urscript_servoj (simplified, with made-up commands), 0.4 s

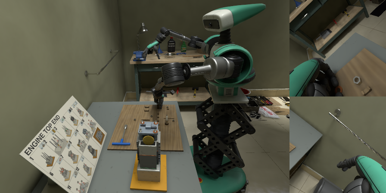R joints 92 68 -67 113 76 -78 35, 507 -245 321, 0 1 -100, 98 17 1, 96, tips 15 -13 123, 23 104 125, 6 106 125, -10 40 66, -22 39 59. L joints 97 29 -126 100 114 -22 -40, 401 -9 6, -1 0 -100, -2 100 0, 5, tips 18 -32 107, 18 -60 108, 7 -44 68, -10 -40 59, -21 -40 54. Torso joints 278. Base. Camera 265 1081 646, 21 -87 -44, -98 -21 -4
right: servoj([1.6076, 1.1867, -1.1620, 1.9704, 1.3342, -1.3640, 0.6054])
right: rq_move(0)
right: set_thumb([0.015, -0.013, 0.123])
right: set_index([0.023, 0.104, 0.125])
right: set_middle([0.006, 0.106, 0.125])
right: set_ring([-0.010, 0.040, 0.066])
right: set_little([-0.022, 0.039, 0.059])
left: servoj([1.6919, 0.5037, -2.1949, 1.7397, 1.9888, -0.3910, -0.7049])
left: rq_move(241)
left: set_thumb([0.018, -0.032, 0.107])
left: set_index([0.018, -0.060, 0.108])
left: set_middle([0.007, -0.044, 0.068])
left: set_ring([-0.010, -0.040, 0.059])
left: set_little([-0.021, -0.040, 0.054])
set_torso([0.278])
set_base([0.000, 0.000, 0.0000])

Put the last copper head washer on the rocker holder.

right: set_thumb([0.015, -0.012, 0.123])
right: set_index([0.023, 0.106, 0.125])
right: set_little([-0.021, 0.039, 0.059])
left: servoj([1.7279, 0.5202, -2.1902, 1.7735, 1.9840, -0.4088, -0.6781])
left: rq_move(255)
left: set_thumb([0.018, -0.038, 0.104])
left: set_index([0.019, -0.053, 0.105])
left: set_middle([0.007, -0.045, 0.064])
left: set_ring([-0.010, -0.041, 0.057])
left: set_little([-0.021, -0.041, 0.051])
set_base([0.000, 0.000, -0.0001])
